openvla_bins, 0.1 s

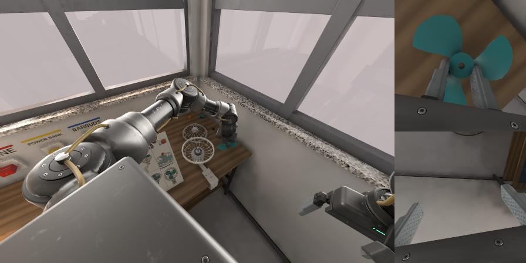R 312 225 303, 0 71 70, -77 -45 45, 110. L 181 68 842, 13 46 88, 92 27 -28, 30. Base. Head 40 45. Camera 709, 0 -71 -70

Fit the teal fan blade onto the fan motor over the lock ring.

128 128 128 128 128 128 255 122 116 114 127 131 131 2 128 128 128 128 128
